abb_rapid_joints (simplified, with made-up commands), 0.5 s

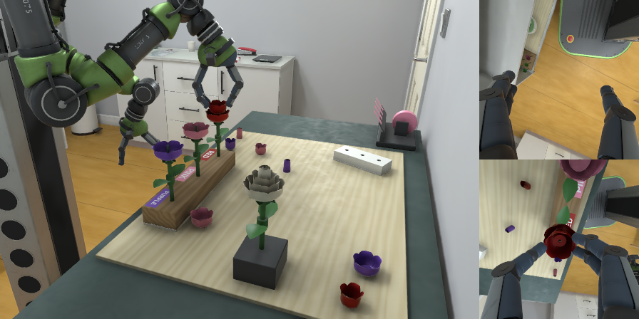R joints -35 -1 128 -23 -92 -151, 417 -32 1044, 0 0 -100, -100 3 0, 38, tips 0 -28 145, 12 28 147, -12 28 146. L joints -1 -39 108 0 -100 1, 141 221 768, 15 0 -99, -99 0 -15, 126, tips 0 75 145, 12 -74 147, -12 -74 147. Torso joints 730. Base. Camera 481 -948 1308, -1 91 -42, 100 1 0
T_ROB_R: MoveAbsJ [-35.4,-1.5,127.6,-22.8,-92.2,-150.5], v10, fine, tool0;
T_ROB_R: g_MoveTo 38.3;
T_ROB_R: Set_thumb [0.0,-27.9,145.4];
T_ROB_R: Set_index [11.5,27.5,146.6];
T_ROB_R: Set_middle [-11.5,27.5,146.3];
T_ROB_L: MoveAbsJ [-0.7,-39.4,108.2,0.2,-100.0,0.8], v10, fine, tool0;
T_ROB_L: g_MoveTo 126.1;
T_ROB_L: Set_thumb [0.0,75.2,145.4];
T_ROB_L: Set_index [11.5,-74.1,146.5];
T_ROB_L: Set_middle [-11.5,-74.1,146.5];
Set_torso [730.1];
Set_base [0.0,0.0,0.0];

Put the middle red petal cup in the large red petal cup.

T_ROB_R: MoveAbsJ [-35.4,-2.7,126.3,-22.8,-89.8,-149.6], v30, fine, tool0;
T_ROB_R: g_MoveTo 23.5;
T_ROB_R: Set_thumb [0.0,-23.8,144.7];
T_ROB_R: Set_index [11.5,24.1,145.8];
T_ROB_R: Set_middle [-11.5,24.2,145.5];
Set_base [0.0,-0.1,0.0];
